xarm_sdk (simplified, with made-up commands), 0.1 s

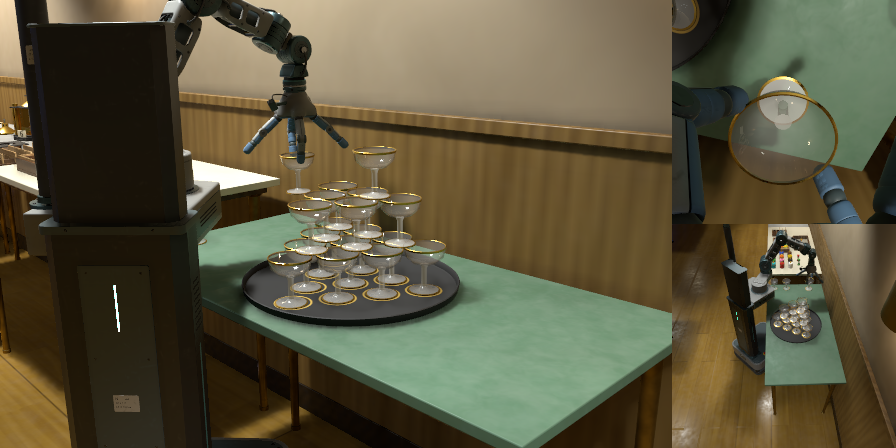R 481 -232 934, 1 0 -100, 96 29 1, 84, tips 0 -52 157, 126 0 136, 0 51 158, -126 0 136. Base. Camera -1318 -444 1227, 96 6 -26, 6 -100 -2
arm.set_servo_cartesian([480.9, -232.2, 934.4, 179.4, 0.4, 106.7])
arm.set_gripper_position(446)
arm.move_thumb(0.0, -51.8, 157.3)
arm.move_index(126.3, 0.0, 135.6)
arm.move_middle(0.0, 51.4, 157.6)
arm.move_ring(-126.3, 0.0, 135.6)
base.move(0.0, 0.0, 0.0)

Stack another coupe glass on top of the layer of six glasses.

arm.set_servo_cartesian([437.5, -252.9, 966.2, 180.0, 0.0, 102.8])
arm.set_gripper_position(369)
arm.move_thumb(0.0, -47.0, 156.7)
arm.move_middle(0.0, 43.5, 156.6)
